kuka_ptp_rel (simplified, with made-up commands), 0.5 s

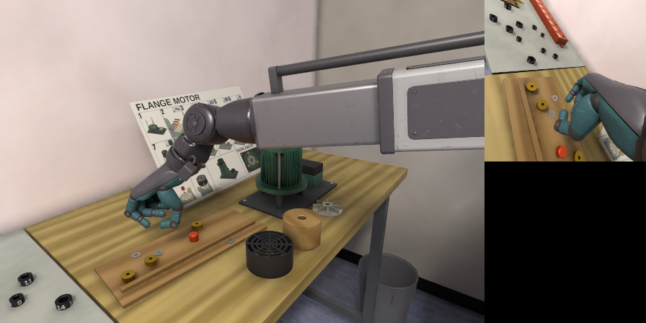R joints -11 82 148 15 -47 -25, 751 193 882, 1 1 -100, 87 49 1, 4, tips 17 31 103, 18 64 105, 6 37 87, -9 31 78, -19 32 70. Torso joints 667. Base. Camera 296 500 1194, 58 -74 -33, -80 -60 -4

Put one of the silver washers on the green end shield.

PTP_REL {A1 1.12, A2 -3.25, A3 12.3, A4 6.50, A5 1.06, A6 -10.75}
GRIP(4.8)
